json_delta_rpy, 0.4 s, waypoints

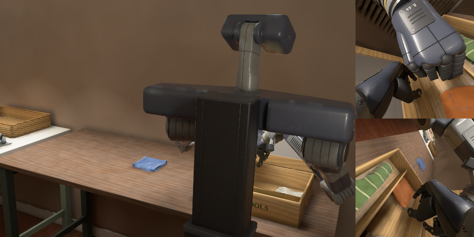R 513 91 973, 34 5 -94, -2 100 4, 17, tips 15 24 125, 15 69 126, 7 44 74, -10 40 66, -21 39 60. L 602 87 974, 16 4 -99, 0 100 4, 14, tips 15 -26 124, 16 -67 125, 6 -43 73, -10 -41 65, -21 -39 59. Base. Camera -928 -280 1538, 86 44 -25, 46 -89 2

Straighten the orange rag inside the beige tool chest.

{"right": {"position": {"x": -0.2, "y": 50.0, "z": -76.7}, "rotation": {"roll": 4.0, "pitch": 1.5, "yaw": 1.7}, "thumb": {"thumb_x": 0.0, "thumb_y": -0.3, "thumb_z": 0.2}, "index": {"index_x": -0.1, "index_y": 0.1, "index_z": 0.2}, "middle": {"middle_x": -0.8, "middle_y": 0.2, "middle_z": -0.7}, "little": {"little_x": -0.2, "little_y": 0.3, "little_z": 0.7}}, "left": {"position": {"x": -10.6, "y": 40.3, "z": -77.6}, "rotation": {"roll": 6.3, "pitch": 1.8, "yaw": 1.2}, "grip": 0.19, "thumb": {"thumb_x": 0.0, "thumb_y": 3.0, "thumb_z": 0.0}, "index": {"index_x": 0.0, "index_y": -3.0, "index_z": 0.0}, "middle": {"middle_x": 0.0, "middle_y": 0.0, "middle_z": 1.0}, "ring": {"ring_x": 0.0, "ring_y": 0.0, "ring_z": 1.0}, "little": {"little_x": 0.0, "little_y": 0.0, "little_z": 1.0}}, "base": {"forward": -0.1, "left": -0.1, "turn_left": 0.0}}
